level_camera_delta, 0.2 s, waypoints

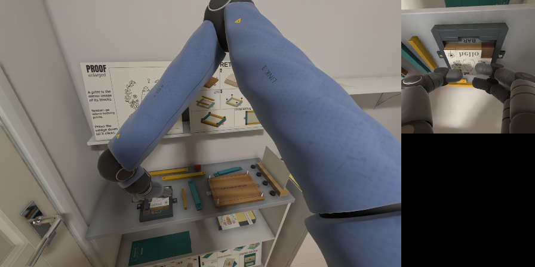R -196 565 484, -3 86 52, -100 2 -9, 18, tips 0 -21 157, 15 21 159, -15 19 159. Base. Head -16 28. Camera 641, 0 47 88, 100 0 0

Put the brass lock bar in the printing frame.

R535496513481496497496t500500500i500498499m500499500 B500500500
